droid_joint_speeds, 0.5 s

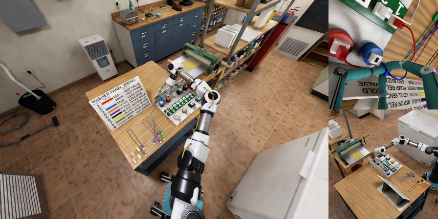R joints 53 105 -42 72 134 -92 -86, 404 -691 105, 28 48 -83, 42 72 56, 5, tips 0 -3 197, 13 4 199, -10 4 199. Torso joints 195. Base. Head -71 56. Camera 180 -80 901, 18 -53 -83, -95 -32 0

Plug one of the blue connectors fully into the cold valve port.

[0.02, -0.04, -0.08, -0.09, 0.08, 0.00, -0.09, 0.98, 0.000, 0.000, 0.000, 0.000, 0.000, 0.000, 0.000, 0.000, 0.000, 0.000, 0.000, 0.000, 0.000, 0.00, 0.00]
